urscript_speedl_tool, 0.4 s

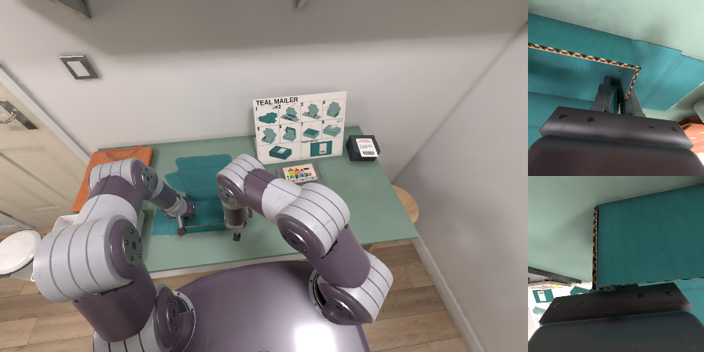R -93 817 428, -2 80 60, -99 5 -10, 15. L -309 820 392, -4 97 24, -99 -1 -13, 20. Base. Head -10 54. Camera 839, 0 81 58, 100 0 0

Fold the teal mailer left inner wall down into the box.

speedl(in_tool([0.000, 0.000, 0.000, 0.00, 0.00, 0.00]), a=5) # right
rq_move(221) # right
speedl(in_tool([-0.040, -0.001, 0.004, 0.00, 0.06, 0.04]), a=5) # left
rq_move(200) # left
set_base([0.000, 0.000, 0.000])
set_head([0.00, 0.00])
